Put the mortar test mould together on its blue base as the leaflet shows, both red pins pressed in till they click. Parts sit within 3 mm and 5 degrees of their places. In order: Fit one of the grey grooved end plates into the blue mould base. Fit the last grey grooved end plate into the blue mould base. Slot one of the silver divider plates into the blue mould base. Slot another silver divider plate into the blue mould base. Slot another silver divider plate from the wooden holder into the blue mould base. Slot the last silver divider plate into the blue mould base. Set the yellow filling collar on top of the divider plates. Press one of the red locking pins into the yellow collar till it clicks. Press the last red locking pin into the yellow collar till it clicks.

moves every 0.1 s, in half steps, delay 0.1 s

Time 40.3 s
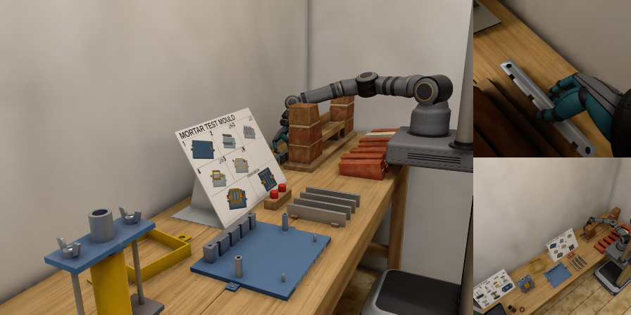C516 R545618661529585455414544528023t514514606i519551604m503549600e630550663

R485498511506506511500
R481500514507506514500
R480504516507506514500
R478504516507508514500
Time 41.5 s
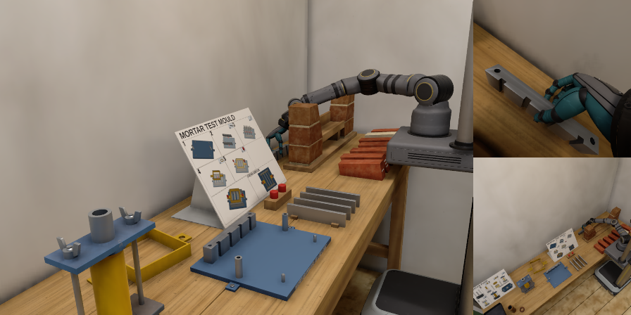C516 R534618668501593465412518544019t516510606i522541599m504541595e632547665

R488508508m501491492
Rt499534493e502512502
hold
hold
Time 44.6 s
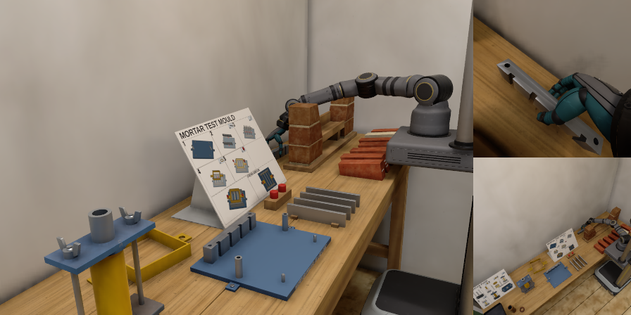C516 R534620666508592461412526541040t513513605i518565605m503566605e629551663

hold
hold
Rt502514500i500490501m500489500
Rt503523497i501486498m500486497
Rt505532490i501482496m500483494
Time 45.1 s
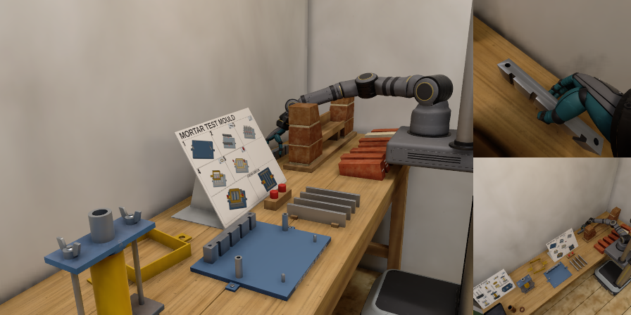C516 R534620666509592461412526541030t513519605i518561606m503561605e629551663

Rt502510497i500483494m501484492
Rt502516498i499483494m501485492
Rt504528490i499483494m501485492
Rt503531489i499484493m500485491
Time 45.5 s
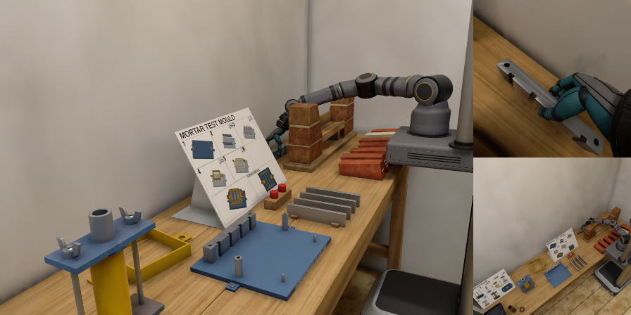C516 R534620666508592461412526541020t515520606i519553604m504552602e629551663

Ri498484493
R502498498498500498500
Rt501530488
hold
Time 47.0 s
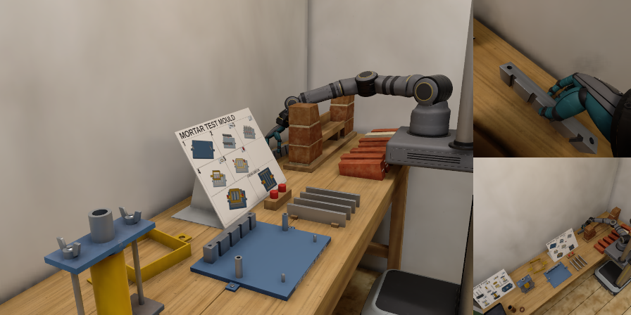C516 R534617666509591461413527541018t514522605i519553604m500551601e630548663

hold
R502482502
hold
hold
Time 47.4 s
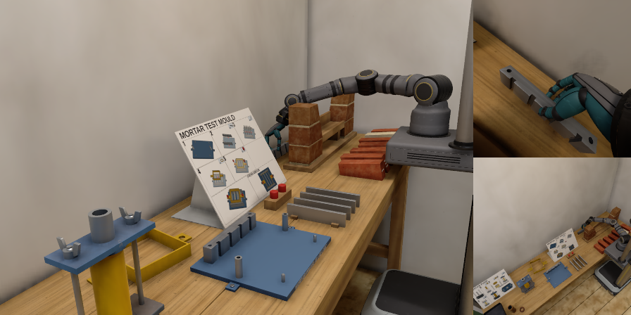C516 R534615666509591460413526541018t514522605i519553604m500551601e630547663

hold
hold
R504488501
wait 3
R502490509501500506500
R503490517503498513500
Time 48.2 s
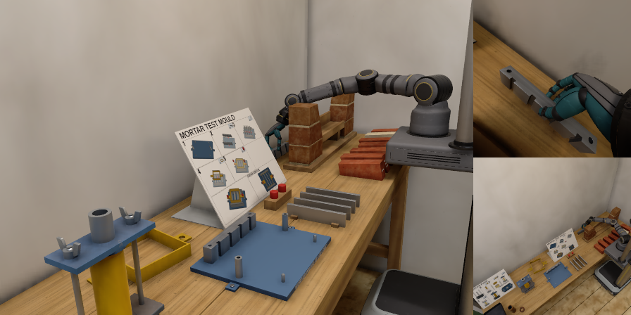C516 R534615666509591460413526541018t514522605i519553604m500551601e630547664

R503490525506498518500
R503490525506496518500
R502492527506496518500
R503492525504496517500
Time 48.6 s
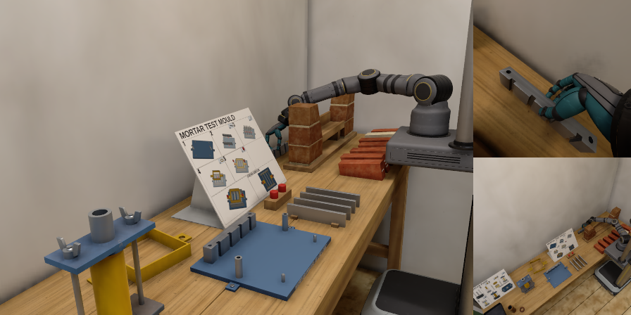C516 R534615670501593464410517540018t514521605i519553604m500551601e634547666

R506490528503498513500
R512488529
R518488532502500502500
R520490533
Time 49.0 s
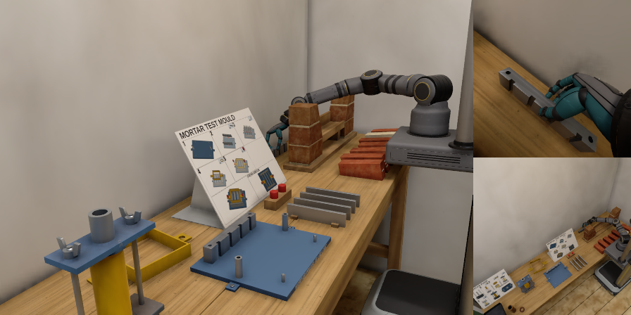C516 R535615675494594466408509539018t514521605i519553604m500551601e637548669

R519490535
R519490535
R519490535
R518490530
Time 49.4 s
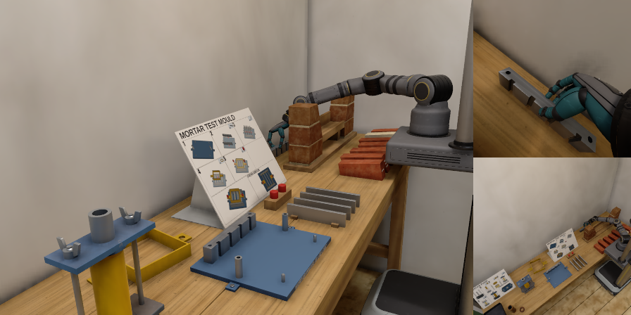C516 R538615681494594466408508539018t514521606i519553604m500551601e639549670

R513494523
R509496514e507508506
R505498505
hold
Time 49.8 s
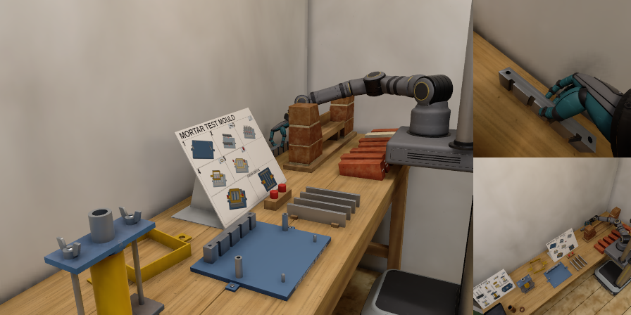C516 R540615685494594466408508539018t514521606i519553604m501551601e641550671

hold
R502504500500500500500t503523493i499488495m502490495
Rt501508499i500496499m501497499
Rt499500500i500501500m500501500
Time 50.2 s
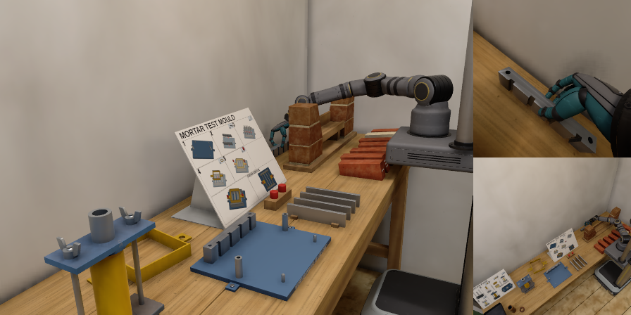C516 R540616685494594467408508539018t514520606i520552603m500550600e641551671

Rt499499500i499502501m500502501
Rt499499499i500502500m499503500
Rt499499499i500502500m499503500
Rt499495499i500507500m500507501
Rt499489499i499514501m500514503
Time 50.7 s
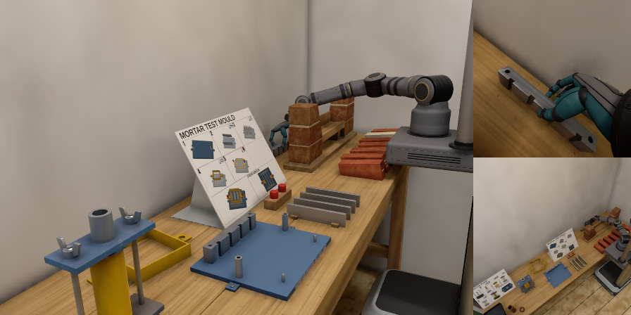C516 R540616685494594466408508539023t514518605i520555604m500553600e641551671

Rt499492499m501513504
Rt499496500i498507501m502509503
Rm503503502
Rt500501500m503501501
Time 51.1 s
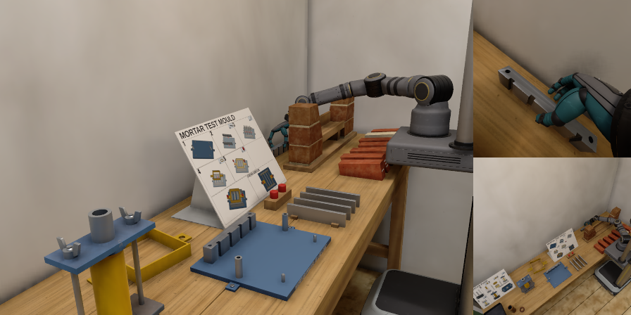C516 R540616685494594466408508539045t513509604i519568605m501567604e641551671

hold
hold
hold
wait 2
R500500498507502497500
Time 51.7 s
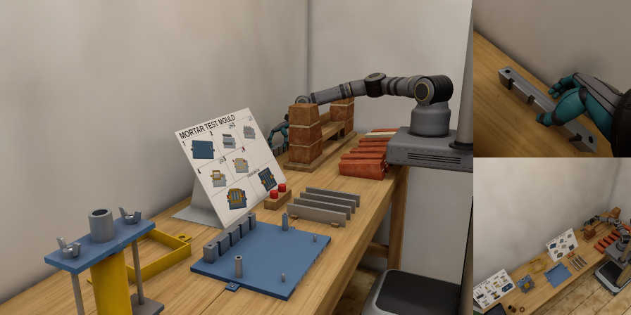C516 R540616685494594466408508539044t513511605i518568605m504568605e641551671

R501504496514506493500
R501508494523508489500
R502510492528510485500
R501512494532512484500
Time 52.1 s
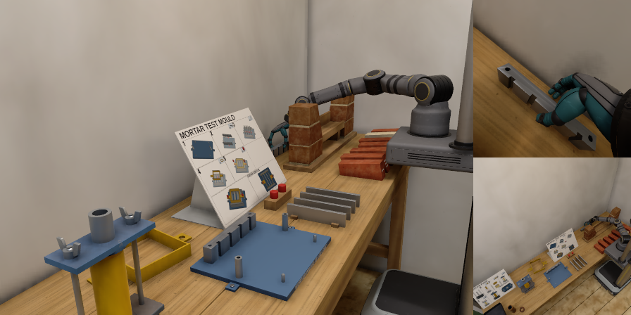C516 R540617685497596473410509542044t513511605i518568605m504568605e640548670

R501510494532512486500
R499508494527510489500
R501504496520506492500
R500502498
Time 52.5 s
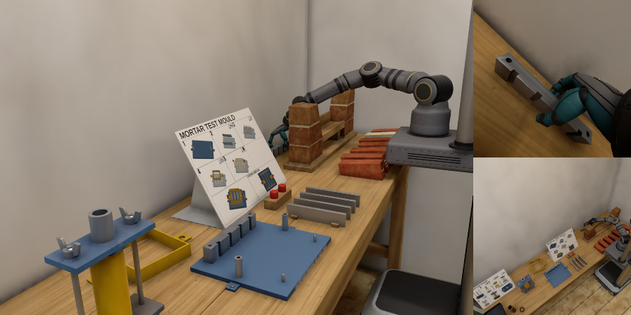C516 R541619684504600491414508550044t513511605i518568605m504568605e634539666

hold
hold
hold
hold
hold
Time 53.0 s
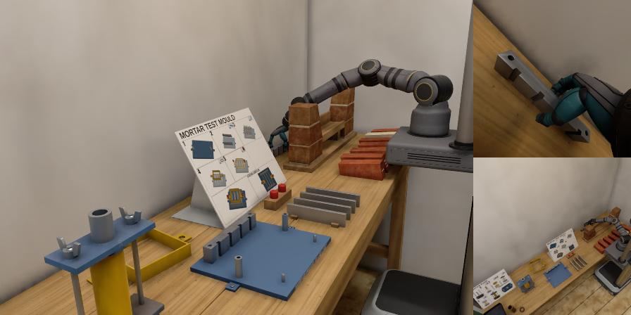C516 R541620684506600496414507551044t513511605i518568605m504568605e632538664

R500500502
R500502502
hold
R500500500
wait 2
Rt501513500i500488500m500488500
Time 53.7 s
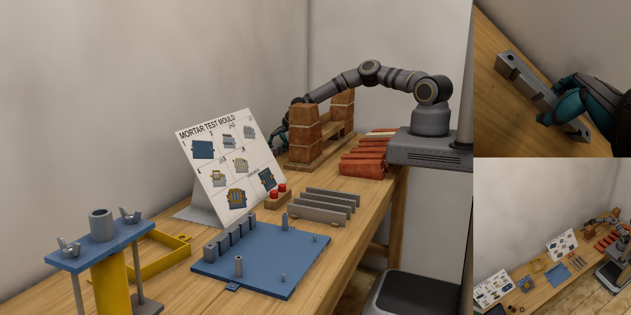C516 R540620684506600496414507551044t513511605i518568605m504568605e632538664

Rt501521499i501489500m499487499
Rt503530493i501482496m500483494
Rt505532487i500483495m501484493
Rt505532484i499483494m501484492
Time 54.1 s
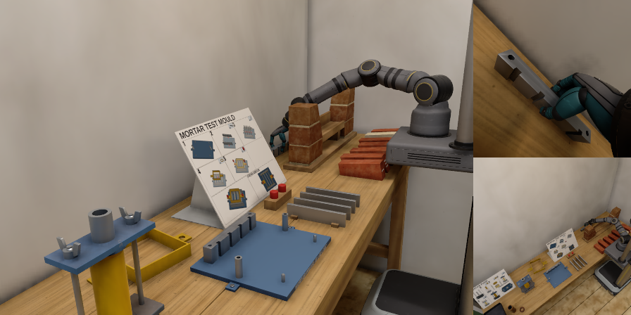C516 R541620684506600496414507551018t514525604i519556605m503556604e632538664

Rt503532483i499483494m501484492
hold
hold
Rt502532483
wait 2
R498490500500500500500
R498484500e503500505
R498478500
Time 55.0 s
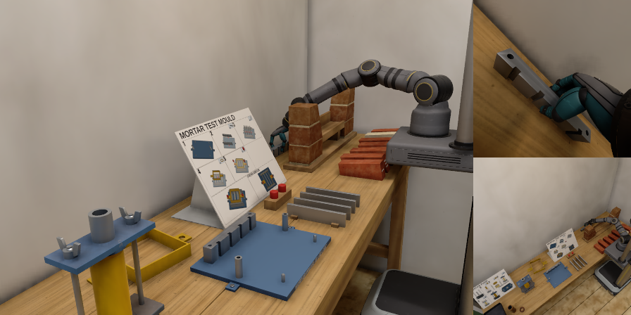C516 R541620684506600496415507552018t515525604i521555605m505555603e632538664

R498472500
R500466500
R502464498
R502472498
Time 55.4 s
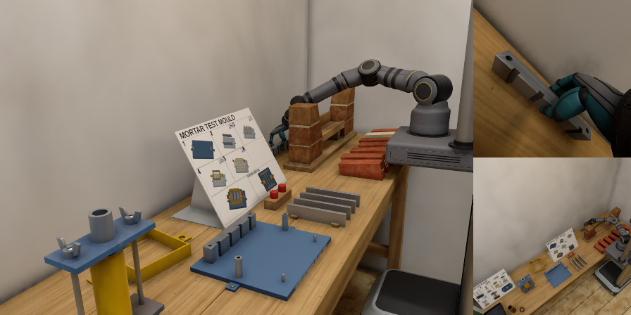C516 R540618684506600496415507551018t514525604i521555605m505556603e633538664

R502470500
hold
hold
hold
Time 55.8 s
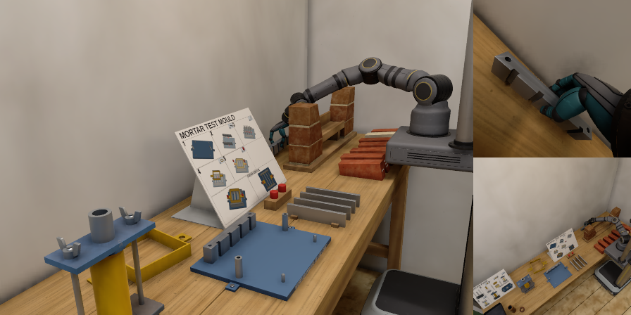C516 R540615684506600496415507551018t514525604i521555605m505556604e634536664

hold
hold
hold
R502488498
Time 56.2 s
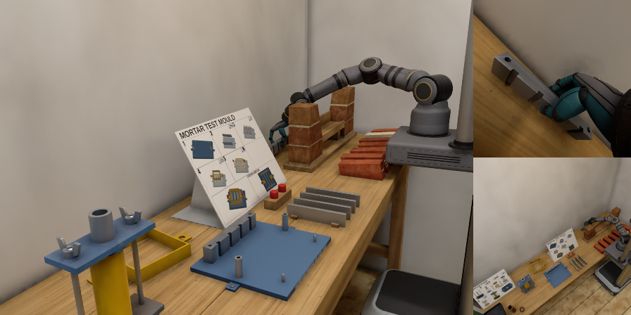C516 R540614684506600496415507551018t514525604i521555605m505556604e634536665

hold
hold
R511472515
R522454533
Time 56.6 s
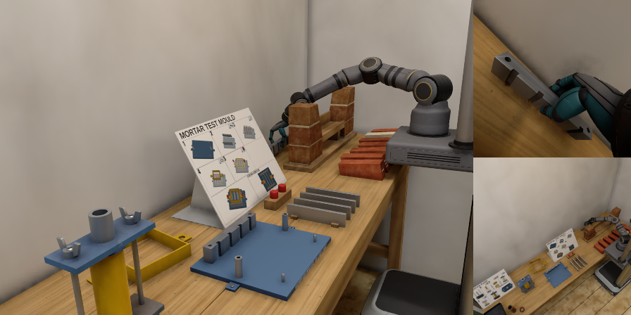C516 R540614684506600496415507551018t514525604i521555605m505556604e634536665

R534434552
R540424562
R541418566
R541414568e545484520
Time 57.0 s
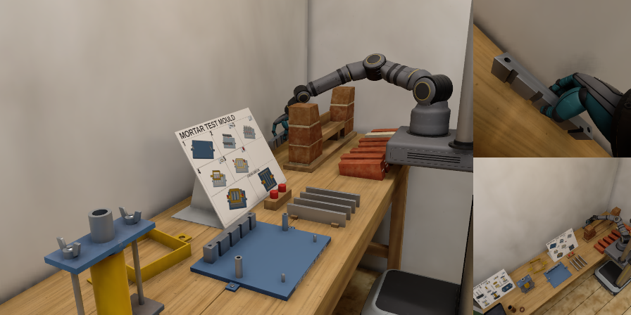C516 R545606692506600496415507551018t514525604i521555605m505556604e639532667

R540410564e541486517
R537406559e532484511
R528394543e522474501
R518384528e512468492
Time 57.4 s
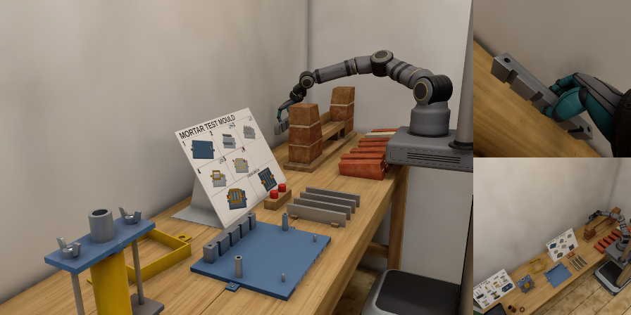C516 R552592704506600496415507551018t514525604i521555605m505556604e647529670

R510372512
R503364503
R500360498
R501360496
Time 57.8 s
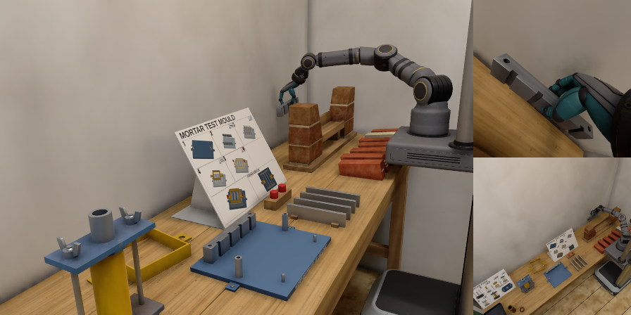C516 R554572708506600496415507551018t513525604i521555605m505556604e648523668

R506368491500494500500
R508380483500486500500
R511410470500472500500
R515438458500464502500e522492503
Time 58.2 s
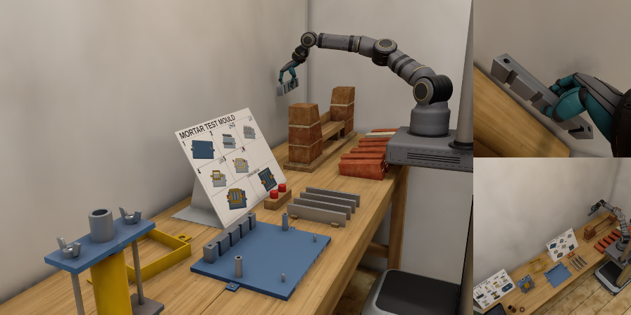C516 R554550706506600496413507548018t513525604i521555605m505556604e644518663

R519462449500458502500e534492511
R521472447500456502500
R520478445500456502500
R518482443500456502500
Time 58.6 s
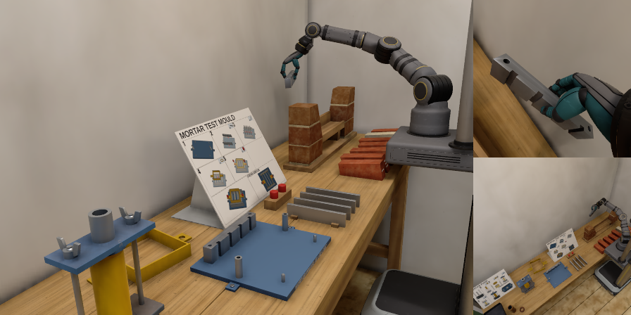C516 R557543698506600498404506526018t513525604i521555605m505556604e649516664

R521484441500456502500
R521484441498454500500
R521484439498454500500
R521486439498456502500
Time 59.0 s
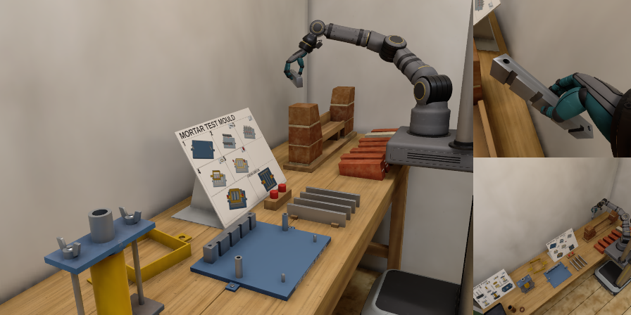C516 R560541688506600500400506498018t513525604i521555605m505556604e654515666

R521486439498456502500
R522486437498456502500
R522488437498456500500
R522490437498456500500e505514507
